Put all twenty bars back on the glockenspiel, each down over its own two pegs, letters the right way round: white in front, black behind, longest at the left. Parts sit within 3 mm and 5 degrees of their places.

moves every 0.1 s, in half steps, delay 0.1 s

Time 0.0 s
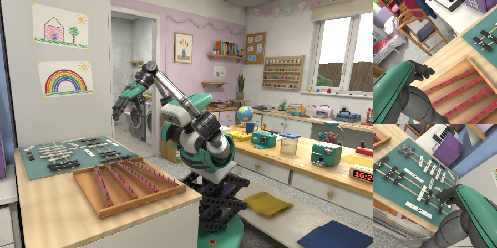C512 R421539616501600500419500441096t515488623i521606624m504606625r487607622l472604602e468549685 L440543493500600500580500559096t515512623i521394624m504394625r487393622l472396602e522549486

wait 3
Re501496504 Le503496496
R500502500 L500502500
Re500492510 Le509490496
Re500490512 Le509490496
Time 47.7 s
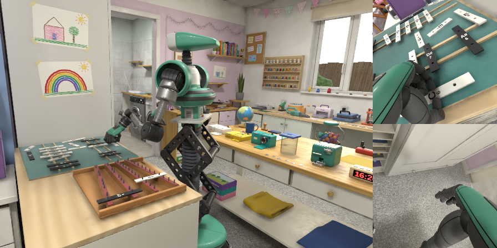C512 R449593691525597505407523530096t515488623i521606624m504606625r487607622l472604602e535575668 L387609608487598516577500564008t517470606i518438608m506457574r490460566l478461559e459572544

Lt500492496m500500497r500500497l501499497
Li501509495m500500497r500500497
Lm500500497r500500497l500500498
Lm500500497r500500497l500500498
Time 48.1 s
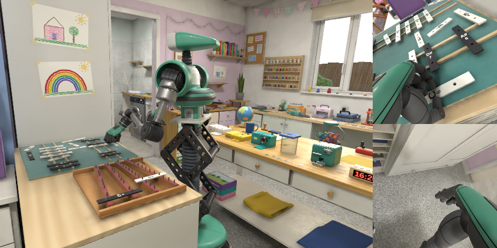C512 R449593691525597505407523530096t515488623i521606624m504606625r487607622l472604602e535575668 L387609608487598516577500564007t518470606i519438608m506457569r490460561l479460555e459572544

hold
L500494500m500500497r500499497l500499498e493496496
L500482500
L501458494
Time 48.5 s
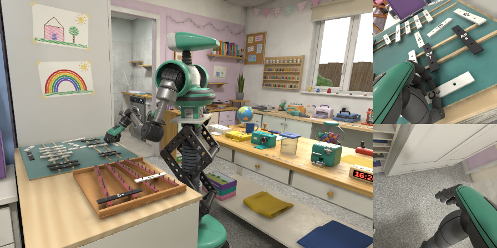C512 R449593691525597505407523530096t515488623i521606624m504606625r487607622l472604602e535575668 L387608608487598516577500564007t518470607i518438608m506457565r490459558l479460553e458571543

L503434484500504502500m500499498r499499499l500499499
L504426462500508502500
L507436432500514500500
L508456410500520498500m500499499r500499499e518466400
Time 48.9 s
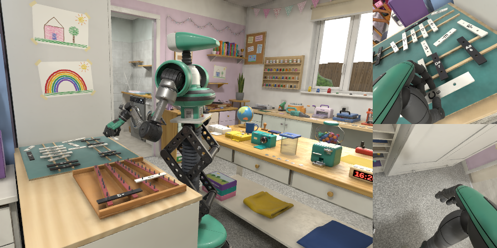C512 R449593691525597505407523530096t515488623i521606624m504606625r487607622l472604602e535575668 L388595602487598517580500561008t518470607i518438608m506456563r490458557l478458551e458569535

L508478398500524500500e532452380
L509492394500526500500e545438376
L511498394500526500500e553422380
L511498396500524500500e555404389
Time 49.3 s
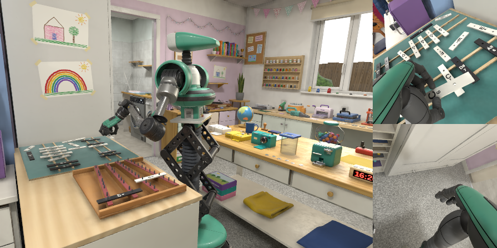C512 R449593691525597505407523530096t515488623i521606624m504606625r487607622l472604602e535575668 L390591579491598519589500546008t518470607i518438608m506455562r490458556l478458551e467556509

L510498400498524500500e560400406
L509498402500524500500
L508500400500524500500
L509500396500524500500
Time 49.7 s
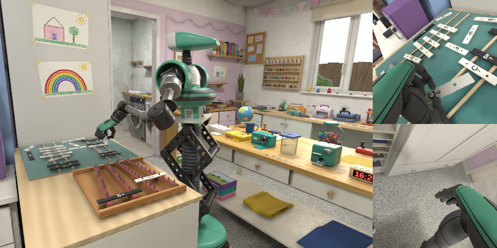C512 R449593691525597505407523530096t515488623i521606624m504606625r487607622l472604602e535575668 L392591557494598521596499529008t518470607i518438608m506455562r490458556l478458551e482537493

L511498392500524500500e595478497
L518498391498524502500e593496513
L524498391498526502500e584504521
L529500394500526500500e568512526
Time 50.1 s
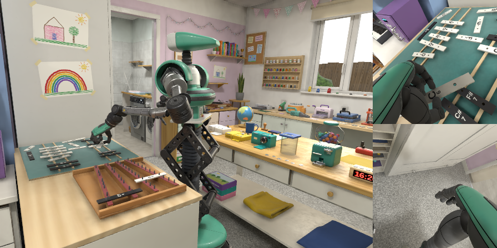C512 R449593691525597505407523530096t515488623i521606624m504606625r487607622l472604602e535575668 L396591534498598521599500511008t518470607i518438608m506455562r490458556l478458551e501534495

L537500397500526500500e557520530
L544498401498528500500e548532536
L551498406500530502500e536544544
L559498410500530500500e524546544
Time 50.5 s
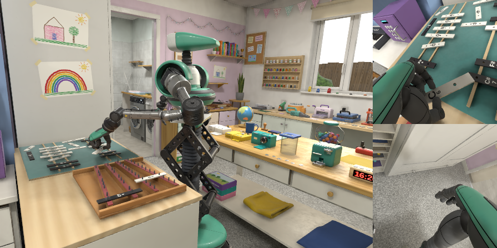C512 R449593691525597505407523530096t515488623i521606624m504606625r487607622l472604602e535575668 L405591512502598521600500492008t518470607i518438608m506455562r490458556l478458551e512541503

L566500415500528500500e515528529
L571502420498528500500e508522522
L576502426498528498500e508510512
L579500432500528498500
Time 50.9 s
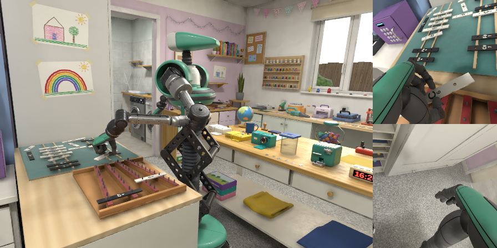C512 R449593691525597505407523530096t515488623i521606624m504606625r487607622l472604602e535575668 L420591494505598521596501472008t518470607i518438608m506455562r490458556l478458551e515546508

L584500435500528498500e508494500
L590502438498526498500e505502505
L591502443498526498500
L591500445498526498500
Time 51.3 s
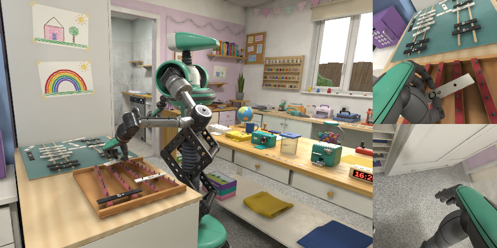C512 R449593691525597505407523530096t515488623i521606624m504606625r487607622l472604602e535575668 L438591480508598519589501454008t518470607i518438608m506455562r490458556l478458551e518545509

L593500445499526496500
L593502445501526496500
L590502447500526498500
L590502447498526498500
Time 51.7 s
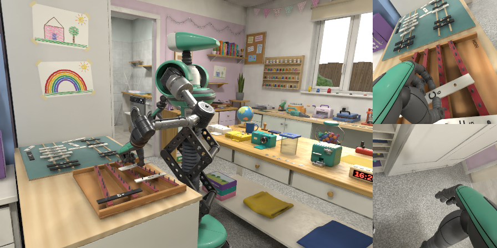C512 R449593691525597505407523530096t515488623i521606624m504606625r487607622l472604602e535575668 L459591468512598518579502439008t518470607i518438608m506455562r490458556l478458551e519540507

L591502445499526496500
L588506446499526496500
L581510451499524496500
L563516462499520496500
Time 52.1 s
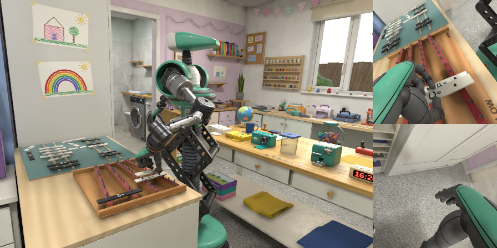C512 R449593691525597505407523530096t515488623i521606624m504606625r487607622l472604602e535575668 L479592457515598515567501426008t518470607i518438608m506455562r490458556l478458551e517534502

L537520477499512496500
L518516489499506496500
L507508495
hold
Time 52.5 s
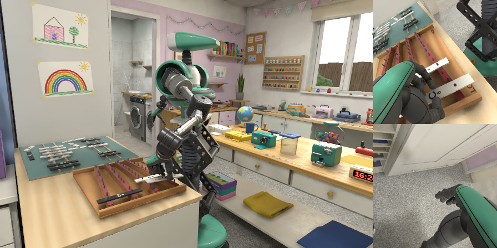C512 R449593691525597505407523530096t515488623i521606624m504606625r487607622l472604602e535575668 L486595453517598514561500421008t518470607i518438608m506455562r490458556l478458551e515533500

hold
L498500502500502500500
hold
L498500500503502496500
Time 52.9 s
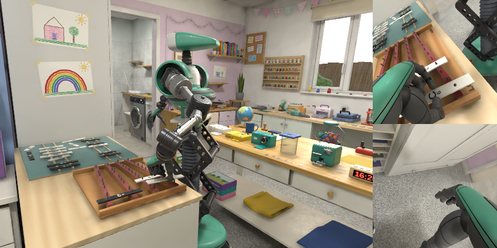C512 R449593691525597505407523530096t515488623i521606624m504606625r487607622l472604602e535575668 L486596453518598514560500420008t518470607i518438608m506455562r490458556l478458551e515533500

L494506501506502491500
L491508502509502487500
L491508502508502489500
L496506501505502493500
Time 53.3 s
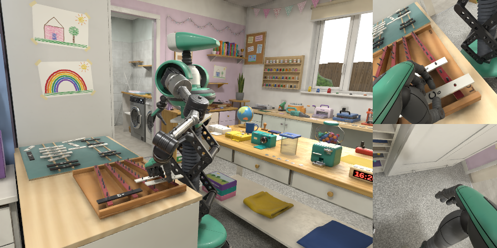C512 R449593691525597505407523530096t515488623i521606624m504606625r487607622l472604602e535575668 L485597453524595518559500420008t518470607i518438608m506455562r490458556l478458551e510532497

L498506502
L500508502
L500510500
L500510500
